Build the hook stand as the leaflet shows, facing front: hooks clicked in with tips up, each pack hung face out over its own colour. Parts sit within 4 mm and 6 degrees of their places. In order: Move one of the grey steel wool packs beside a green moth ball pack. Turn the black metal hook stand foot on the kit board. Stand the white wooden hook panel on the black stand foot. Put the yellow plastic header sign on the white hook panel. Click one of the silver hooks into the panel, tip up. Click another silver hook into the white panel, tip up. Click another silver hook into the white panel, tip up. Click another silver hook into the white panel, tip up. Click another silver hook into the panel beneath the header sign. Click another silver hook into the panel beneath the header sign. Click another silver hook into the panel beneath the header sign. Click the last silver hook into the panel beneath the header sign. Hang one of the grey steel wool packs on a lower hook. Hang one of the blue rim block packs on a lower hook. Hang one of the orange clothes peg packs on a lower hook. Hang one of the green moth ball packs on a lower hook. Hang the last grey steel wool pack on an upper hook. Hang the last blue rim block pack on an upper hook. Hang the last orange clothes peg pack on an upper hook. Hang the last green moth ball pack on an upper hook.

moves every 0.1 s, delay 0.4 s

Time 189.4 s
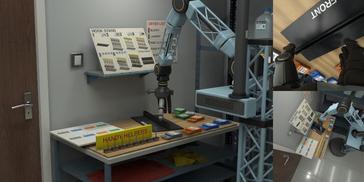C509 R543635857502600501520499598152t500408676i530590678m500591678r470591678e569467801

hold
R500511499
R499522499
R499525499500497500500
R499518499500493500500
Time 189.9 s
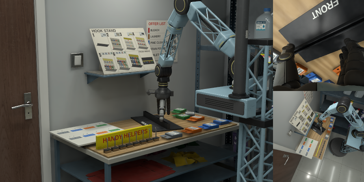C509 R543636859500600500515500599152t500407676i530591678m500591678r470591678e571468805

R499509498500490500500
R499503499500488500500
R499500500500487500500
R500499500500486500500
R499499499501484500500
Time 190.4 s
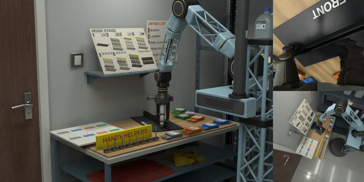C509 R543645858500600500509500600152t500407676i530591678m500591678r470591678e569474808

R500499499501480500500
R501499499500475501500i500498501
R502499499501471501500t500502501
R503499499501467501500i500496502
R504499499501463500500t500503501
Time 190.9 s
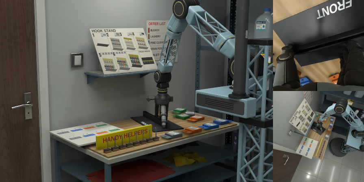C509 R542645858501600499498501600152t500406675i530592677m500591678r470591678e570474810

R505499499501459500500t500503502i500495502
R505499499501457500500t500503502i500494503
R504499499501456501500t500504502i500493503
R504499499501455501500t500505502i500491503
R505499499501456501500t500506502i500490504
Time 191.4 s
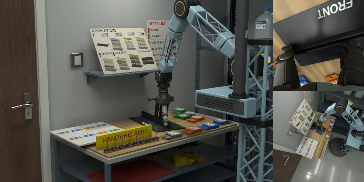C509 R544645859500600499489501599152t500406675i530594677m500591678r470591678e572474811

R504499499501456501500i500489504
R505499500501458501500t500506502
R505499501501459501500i500488505
R505499501501461501500t500506503i500488505
R504499500501463501500i500487505
